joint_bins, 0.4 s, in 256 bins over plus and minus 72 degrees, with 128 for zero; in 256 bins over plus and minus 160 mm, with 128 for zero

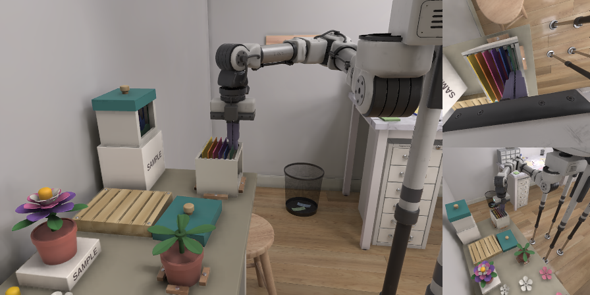R joints 79 97 -83 133 -80 90 -42, 580 -66 121, 0 2 -100, -99 -11 0, 1. Torso joints 609. Base. Camera 370 741 433, 27 -89 -36, -96 -28 -3

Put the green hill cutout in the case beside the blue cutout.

128 128 128 128 128 128 128 37 128 128 128 128
